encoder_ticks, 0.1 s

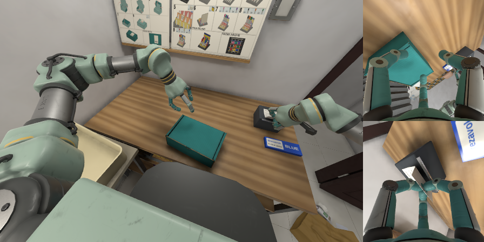R joints 75 52 -76 108 -157 89 94, 616 -282 100, 62 -3 -79, -35 88 -31, 1, tips 0 -9 132, 8 4 133, -7 3 132. L joints 95 47 -91 105 -101 76 23, 520 135 147, 14 -45 -88, 96 -16 23, 72, tips 0 44 146, 38 -22 146, -38 -22 147. Torso joints 280. Base. Head 18 49. Camera 100 24 532, 62 21 -75, 31 -95 0
2903,2636,1186,3279,261,3063,3122,1,0,-9,132,8,4,133,-7,3,132,3128,2581,1015,3248,903,2914,2315,72,0,44,146,38,-22,146,-38,-22,147,280,0,0,2048,2255,2602

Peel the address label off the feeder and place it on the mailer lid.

2950,2632,1194,3271,291,3099,3088,0,0,-5,130,0,1,127,0,0,128,3128,2581,1015,3249,903,2914,2315,72,0,44,146,37,-21,146,-38,-22,146,280,0,0,2048,2255,2602
